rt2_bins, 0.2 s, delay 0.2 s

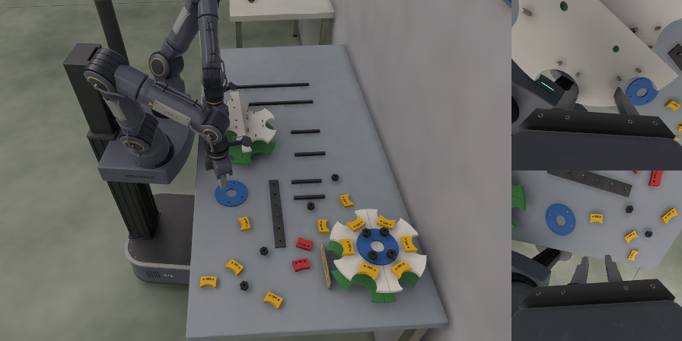R 364 -377 1092, 0 0 -100, 44 -90 0, 30. L 291 -12 992, 0 0 -100, 67 -74 0, 66. Base. Camera 550 -1182 2036, -6 67 -74, 100 8 -1

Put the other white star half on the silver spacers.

0 128 128 128 128 128 128 185 128 128 127 128 128 128 129 128 128 128
